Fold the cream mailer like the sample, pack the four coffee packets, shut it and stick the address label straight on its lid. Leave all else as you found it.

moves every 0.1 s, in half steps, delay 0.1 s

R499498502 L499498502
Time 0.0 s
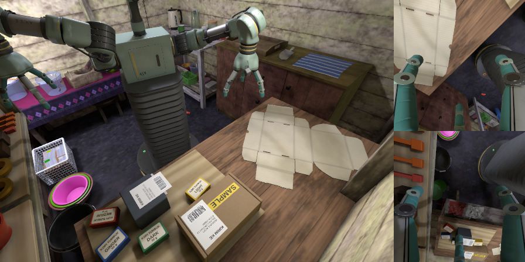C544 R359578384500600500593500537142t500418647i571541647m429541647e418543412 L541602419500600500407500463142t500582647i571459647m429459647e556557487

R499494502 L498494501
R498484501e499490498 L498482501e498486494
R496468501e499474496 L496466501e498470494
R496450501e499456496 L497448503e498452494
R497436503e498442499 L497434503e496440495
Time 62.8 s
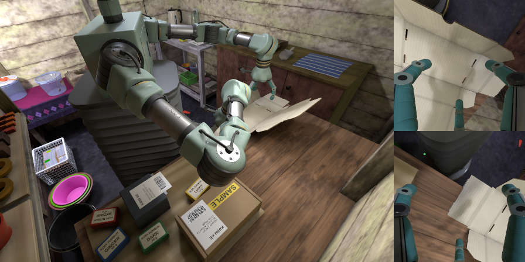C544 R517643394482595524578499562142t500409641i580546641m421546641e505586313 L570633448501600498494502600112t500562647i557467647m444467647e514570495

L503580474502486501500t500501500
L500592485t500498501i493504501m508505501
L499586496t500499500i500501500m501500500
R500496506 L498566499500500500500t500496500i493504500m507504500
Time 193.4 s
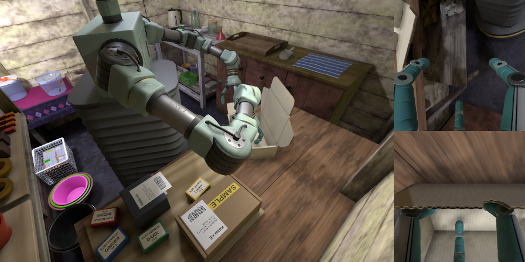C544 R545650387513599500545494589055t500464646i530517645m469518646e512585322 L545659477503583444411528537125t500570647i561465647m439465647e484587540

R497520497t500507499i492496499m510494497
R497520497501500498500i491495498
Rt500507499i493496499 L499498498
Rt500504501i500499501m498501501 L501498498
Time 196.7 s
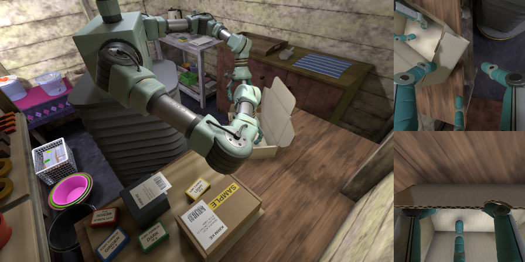C544 R545650386513599499546495589050t500465645i525514644m470517647e513585322 L547631443502592461411519541093t500554646i547473646m453472647e506565521

L501504441489500499500i495503500m505503500
L502498437489500499500t500492500i488507499m513508499
L502496435t500499500i502499500m499500500
L504496436496500499500i504498500m497498500
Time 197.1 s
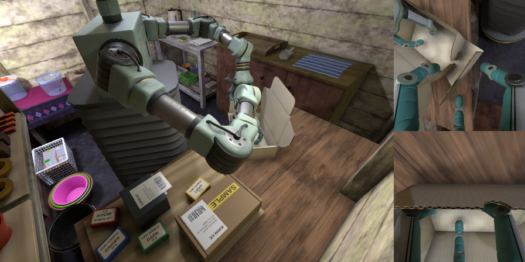C544 R545650386513599499546495589050t500465645i525514644m469517647e513585322 L548632434503590457411522540078t500550647i539478646m459477646e508568516

L503498432t500502500m494496500
L503500441500500500500t500501500m497496500
L501502456
Lm501497500
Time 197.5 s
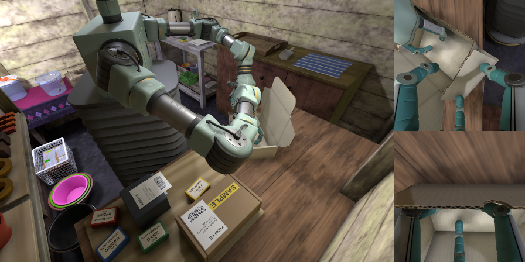C544 R545650386513599499545495589050t500465645i525514644m469517647e513585322 L548632424503590456411522540090t500553646i545474647m452474646e511568509

hold
Lm502499500
Lm503499500
L499500502t500503500i503498500m500498500
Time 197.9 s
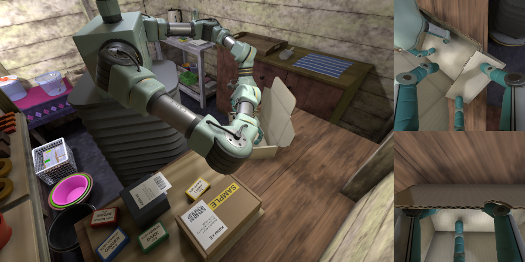C544 R545650386513599499546495589050t500465645i525515645m469517647e513585322 L549632422503590456411522540090t500553646i545474647m453472646e511568508

L496504516490500501500
L493508533479500500500t500503500
L494516550466500500500t500504500i503498500m497498501
L496522556460500497500t500502500
L497530553456500499500t500504500i504497500m494498500
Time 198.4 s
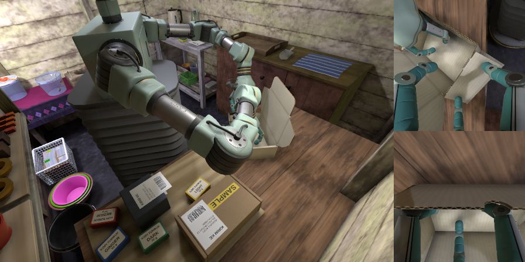C544 R545650386513599499546495589050t500465645i525515645m469517647e513585322 L548633427503585447411527537097t500557647i548472647m452470647e506575517

L497536545456500499500t500502500i502499500m495500500
L499528523462500499500t500503500i503498500m494499500
L501514502470500498500i502499500m496500500
L501498483477500499500t500503500i503499500m496499500
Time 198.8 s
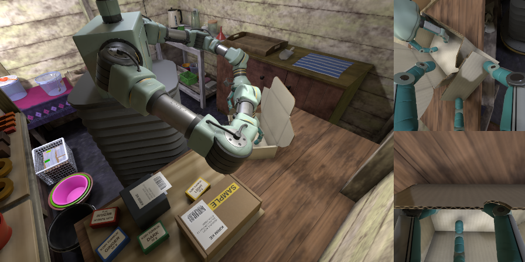C544 R545650386513599498545495589050t500465645i525514645m469517647e513585322 L547638433504571429411535530105t500560646i551470647m446469647e497587525

L503492474480500497500t500503500m498499500
L501488468481500499500m499499500
L500484466481500499500m501500500
L502482464481500499500m502500500
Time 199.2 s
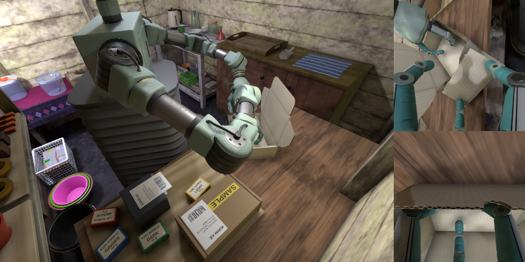C544 R545650386513599498545495589050t500465645i525514645m469517647e513585322 L548636430505563422412539526111t500563646i553470647m442469646e495591525

L501482460483500499500m504500500
L501486460487500500500m502499501
L499486463489500499500t500495501i495503500m506502501
L500492471t500498500i500499500m502501500
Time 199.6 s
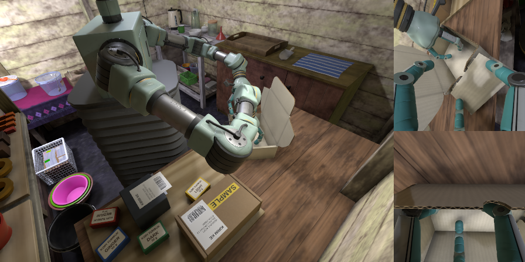C544 R545650386513599498545495589050t500465646i526514645m469517647e513585322 L548633425505556418412541523110t500563646i553470647m444468647e496594522

L499496482496500499500i501499500
L501500489
hold
hold
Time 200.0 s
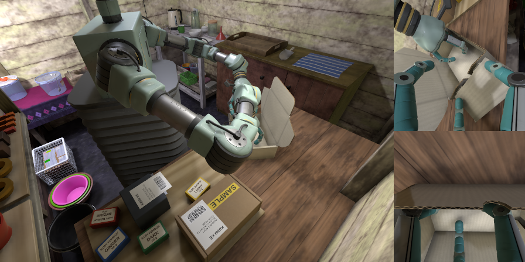C544 R545650386513599499545495589050t500465646i526514645m469517647e513585322 L548632422505555416412542522107t500562646i553469647m447469647e496594521

Lt500500501
L499502502m499500500
L498498521
L500498542
L499498559t500501500e480492537
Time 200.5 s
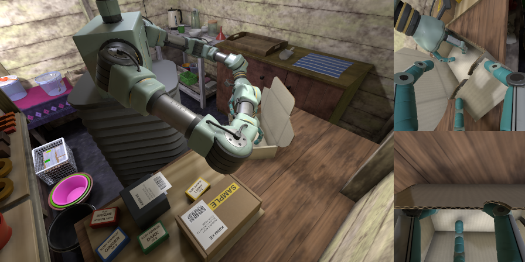C544 R545650386513599499545495589050t500465645i526515645m469517647e513585322 L548632424505554416412542522107t500561647i554469647m446469647e495594523

L500504569500500500500
L498512570t500502500
L498520570
L497530561
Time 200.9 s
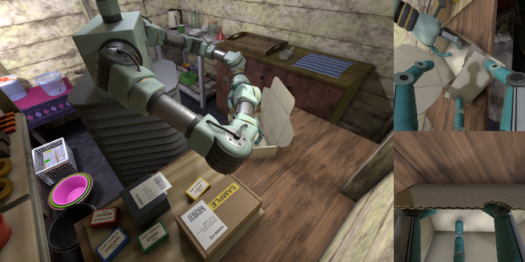C544 R545650386513599499545495589050t500465645i526515645m469517647e512585322 L547633435505554416412542522108t500563647i554469647m446469647e491594529

L498540551498500501500
L499550538t500499500
L499552525496500499500
hold
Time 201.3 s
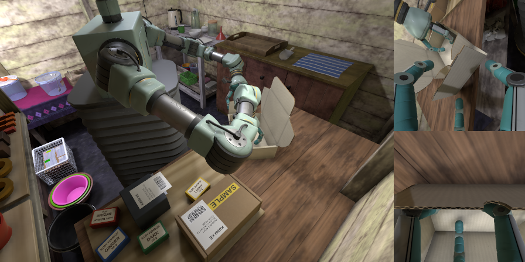C544 R545650386513599499545495589050t500465645i526515645m469517647e512585322 L547640443505553416412542522108t500562647i554469647m446469647e487598531

L499520504
hold
hold
hold
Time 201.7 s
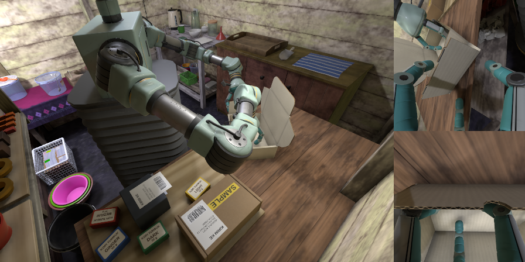C544 R545650386513599499545495589050t500465645i526515645m469517647e513585322 L547643443505553415412543521108t500562647i554469647m446469647e486600530

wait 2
L500502485t500502500i502499500m498499500
L502504470t500504500i504498500m496498500
L501506460
L502506458t500503500i503498500m497498500
L501502460t500503500i503498500m497498500
